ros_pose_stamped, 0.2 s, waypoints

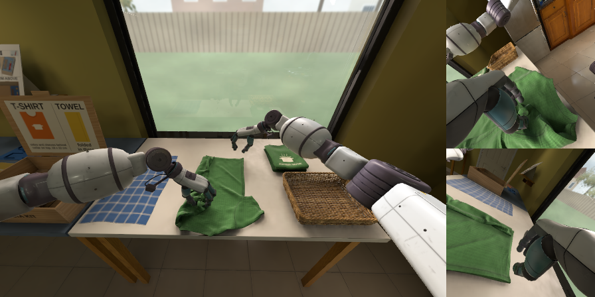R 939 -96 87, 7 20 -98, 32 92 22, 28, tips 21 34 153, 30 83 155, 6 82 155. L 613 96 43, -1 -7 -100, 1 100 -7, 36, tips 21 -30 153, 29 -87 155, 6 -86 155. Base. Head 0 35. Camera 233 0 581, 82 0 -57, 0 -100 0
right_pose: {position: {x: 0.9386, y: -0.0963, z: 0.0872}, orientation: {x: 0.166, y: 0.980, z: 0.108, w: 0.020}}
right_gripper: {position: 0.0284}
right_thumb: {thumb_x: 0.0215, thumb_y: 0.0337, thumb_z: 0.1531}
right_index: {index_x: 0.0300, index_y: 0.0827, index_z: 0.1546}
right_middle: {middle_x: 0.0057, middle_y: 0.0824, middle_z: 0.1546}
left_pose: {position: {x: 0.6128, y: 0.0959, z: 0.0426}, orientation: {x: -0.003, y: -0.999, z: 0.035, w: 0.003}}
left_gripper: {position: 0.0364}
left_thumb: {thumb_x: 0.0213, thumb_y: -0.0297, thumb_z: 0.1532}
left_index: {index_x: 0.0294, index_y: -0.0865, index_z: 0.1545}
left_middle: {middle_x: 0.0059, middle_y: -0.0865, middle_z: 0.1547}
base: {forward: 0.0000, left: 0.0000, turn_left: 0.000}
head: {pan: 0.000, tilt: 0.609}

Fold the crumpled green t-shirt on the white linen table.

right_pose: {position: {x: 0.9386, y: -0.0962, z: 0.0871}, orientation: {x: 0.166, y: 0.980, z: 0.108, w: 0.020}}
right_gripper: {position: 0.0283}
right_thumb: {thumb_x: 0.0214, thumb_y: 0.0332, thumb_z: 0.1531}
right_index: {index_x: 0.0299, index_y: 0.0827, index_z: 0.1546}
right_middle: {middle_x: 0.0058, middle_y: 0.0830, middle_z: 0.1543}
left_pose: {position: {x: 0.6109, y: 0.0959, z: 0.0396}, orientation: {x: -0.004, y: -0.999, z: 0.036, w: 0.002}}
left_gripper: {position: 0.0361}
left_thumb: {thumb_x: 0.0215, thumb_y: -0.0297, thumb_z: 0.1532}
left_index: {index_x: 0.0294, index_y: -0.0866, index_z: 0.1545}
left_middle: {middle_x: 0.0059, middle_y: -0.0866, middle_z: 0.1546}
base: {forward: 0.0000, left: -0.0001, turn_left: 0.000}
